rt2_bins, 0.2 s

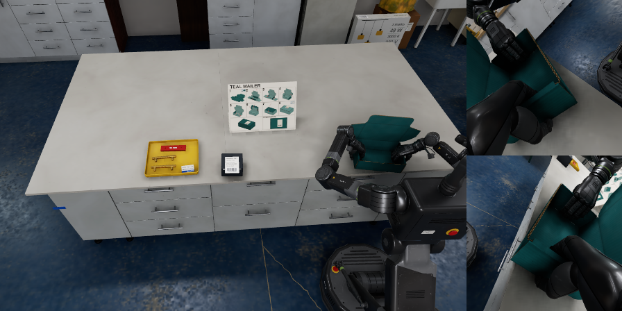R 464 -123 16, -1 -1 -100, 15 99 -1, 9, tips 15 33 124, 20 57 123, 5 57 123, -12 59 120, -27 58 108. L 502 121 16, 0 1 -100, 16 99 1, 9, tips 15 -35 122, 19 -58 123, 5 -59 124, -12 -60 120, -27 -62 108. Base. Camera -690 865 1466, 65 -2 -76, -3 -100 0

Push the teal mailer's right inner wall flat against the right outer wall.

0 128 128 130 135 127 128 221 128 126 127 128 130 128 128 130 128 128 129 128 128 129 128 127 128 130 123 128 128 223 128 130 128 128 127 128 128 128 128 128 128 128 128 127 128 128 128 128
